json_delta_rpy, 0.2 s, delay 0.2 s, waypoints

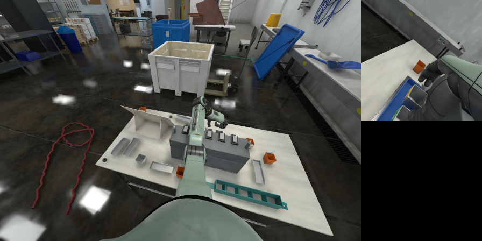R 777 -77 204, 4 -9 -99, 11 -99 9, 71, tips 19 10 149, 31 100 150, 8 100 150, -13 48 77. Base. Head 15 45. Camera 109 20 883, 68 18 -71, 26 -97 0

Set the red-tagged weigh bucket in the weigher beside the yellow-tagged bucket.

{"arm": {"position": {"x": 11.3, "y": 96.9, "z": 60.7}, "rotation": {"roll": -2.2, "pitch": -2.2, "yaw": 15.2}, "grip": 0.68, "thumb": {"thumb_x": 0.5, "thumb_y": -1.6, "thumb_z": 0.0}, "index": {"index_x": 0.0, "index_y": 4.6, "index_z": 0.0}, "middle": {"middle_x": 0.0, "middle_y": 5.3, "middle_z": 0.0}, "ring": {"ring_x": 0.0, "ring_y": -0.1, "ring_z": 2.9}}, "base": {"forward": 0.1, "left": 0.0, "turn_left": 0.0}, "head": {"pan": 0.1, "tilt": 0.0}}
